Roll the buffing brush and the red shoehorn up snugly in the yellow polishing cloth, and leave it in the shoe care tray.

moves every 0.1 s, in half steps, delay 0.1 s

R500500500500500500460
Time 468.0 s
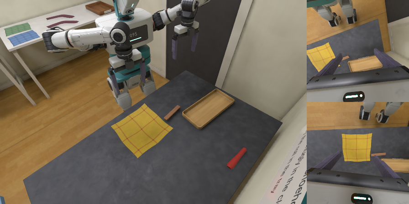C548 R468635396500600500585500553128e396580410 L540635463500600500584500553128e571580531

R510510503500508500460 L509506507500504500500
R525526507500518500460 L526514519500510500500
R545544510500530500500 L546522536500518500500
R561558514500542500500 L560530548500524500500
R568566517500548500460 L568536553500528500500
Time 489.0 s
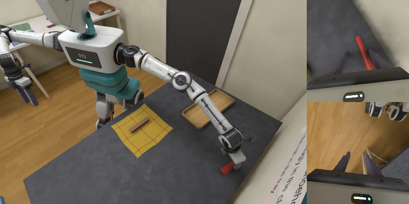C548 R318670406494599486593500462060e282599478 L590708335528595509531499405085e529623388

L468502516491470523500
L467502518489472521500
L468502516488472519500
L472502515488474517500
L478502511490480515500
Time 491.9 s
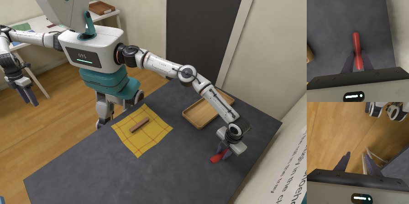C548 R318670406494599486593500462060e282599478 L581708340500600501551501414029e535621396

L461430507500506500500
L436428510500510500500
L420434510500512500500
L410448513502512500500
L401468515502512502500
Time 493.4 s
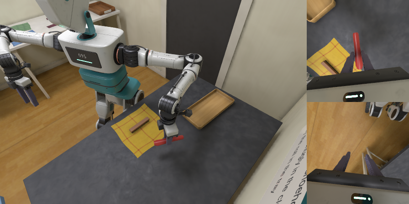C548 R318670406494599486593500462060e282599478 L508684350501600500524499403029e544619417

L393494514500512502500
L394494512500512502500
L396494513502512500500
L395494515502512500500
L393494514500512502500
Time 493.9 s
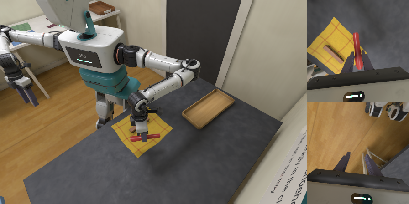C548 R318670406494599486593500462060e282599478 L482682353501600500515500401029e538617402

L395492515500512502500e451484429
L395492515500512502500e445478428
L394492512500512502500
L396494513500510500500
R500500500 L396494513500510502500
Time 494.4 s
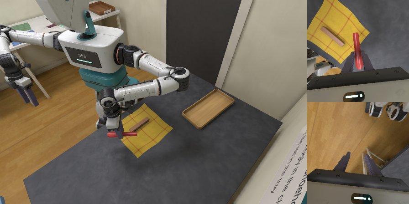C548 R318670406494599486593500462060e282599478 L450680358501600500502500400029e524613381

L395494515500512502500
L395492515502512502500e406486446
L394492512500512502500e403482453
L396492513500512502500e402488461
L395494515500512502500e401492469
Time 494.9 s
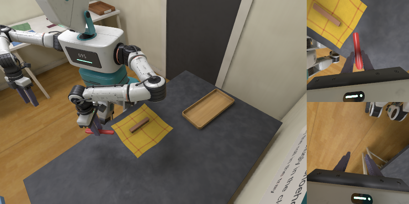C548 R318670406494599486593500462060e282599478 L424678361500600500492500400029e498609365

L397494513500510502500e402494477
L404494512500510502500e407492486
L424494510500508502500
L449496507500506502500
L475498503
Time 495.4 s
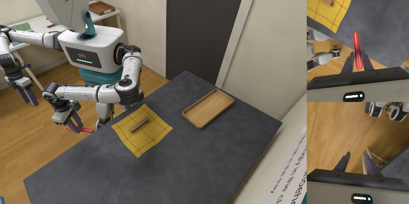C548 R318670406494599486593500462060e282599478 L396676365500600500482500402029e472607359

hold
hold
hold
hold
B499500505
B498500514
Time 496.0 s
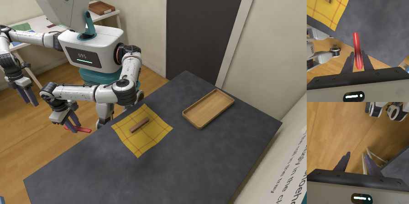C548 R318670406494599486593500462060e282599478 L394676365499600500481500402029e470607359

B497500524
B496500533
B494500542
R502500498 L502500500 B493500551
B493500558
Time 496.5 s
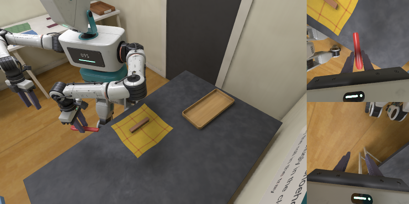C548 R324670399495599486595500470060e282599466 L404676365500600500490500401029e481607367

B492499564
B491499569
B491499574
L502498500 B491499577
L502500500500500498500 B490499579
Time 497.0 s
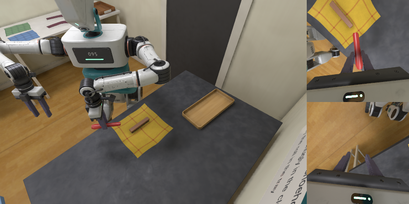C548 R348670381499599485600500497060e289599436 L434676370499600500517500401029e507607390

B490500579
R500498500 B490500578
B490499577
B491499574
B492499569
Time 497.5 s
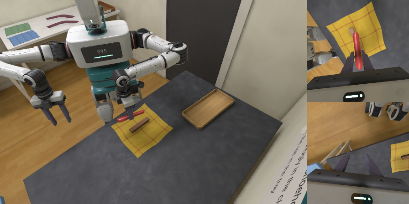C548 R380670370504599485596500527060e306599405 L465676385500600500545500411029e528607426

B492500563
B493500557
B494500550
L498500498 B495500542
R498502500 B496500533
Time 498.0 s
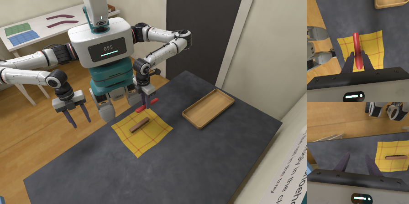C548 R403670368507599486588500547060e326599385 L483676401500600500564500423029e536607457

B497500524
R498500500 B498500514
R498500500 L498500498
hold
hold
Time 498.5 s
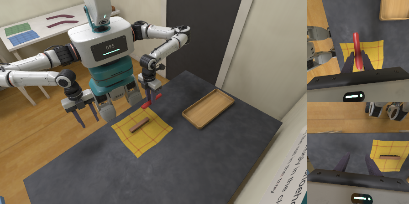C548 R414670369508599487583500555060e333599379 L490676409500600500571500429029e537607467

hold
L482512482
L463524461
L447536445500502500500
L438544436498502500500
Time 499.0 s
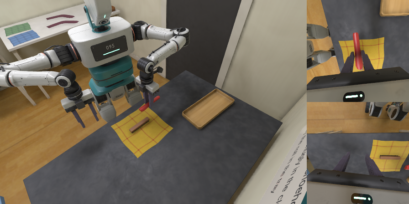C548 R414670369508599487583500555060e333599379 L486679405500600501571501429029e534609462

L436550435
L441556438e438528446
L461564461498502500500e456530466
L484568484e481534488
L499554496e498528500
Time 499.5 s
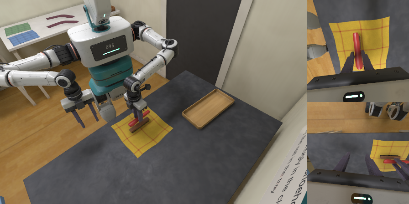C548 R413670369508599487583500555060e333599379 L471693389500600501570500428029e518617446

L500534498
L500516500
L500504500
hold
hold
hold
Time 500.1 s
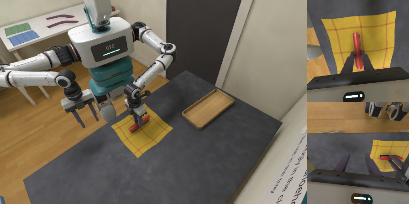C548 R414670369508599487583500555060e333599379 L470702389500600500569500428029e517621446

hold
hold
L500498498
hold
hold
hold
L500500500500500500521
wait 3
